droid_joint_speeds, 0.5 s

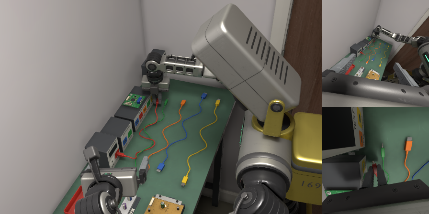R joints 43 51 -33 71 55 -95 88, 485 -455 44, 1 -6 -100, -100 -10 0, 11. L joints 47 56 -6 113 -58 85 -21, 378 186 400, 15 -89 -43, -98 -20 8, 110. Torso joints 464. Base. Camera 102 704 1071, 23 -72 -66, -97 -26 -6

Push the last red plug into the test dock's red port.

[0.07, 0.06, -0.08, 0.23, 0.11, -0.08, -0.48, 1.00, -0.01, 0.00, 0.00, 0.00, 0.00, 0.00, 0.00, 0.00, 0.001, 0.000, 0.000, 0.000]
